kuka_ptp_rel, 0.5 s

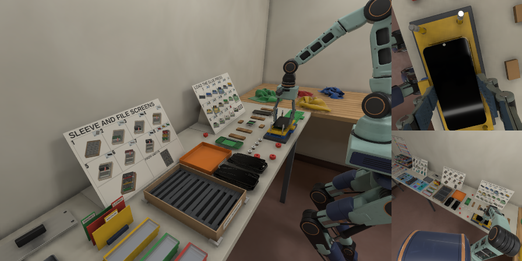R joints 35 14 35 123 -11 46 -84, 410 -19 901, 1 0 -100, 100 2 1, 67. Torso joints 280. Base. Camera 159 1088 1360, 55 -71 -44, -80 -59 -5

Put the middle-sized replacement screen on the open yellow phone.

PTP_REL {A1 -0.40, A2 1.03, A3 -0.49, A4 0.62, A5 -0.96, A6 -1.46, A7 0.68}
GRIP(63.3)
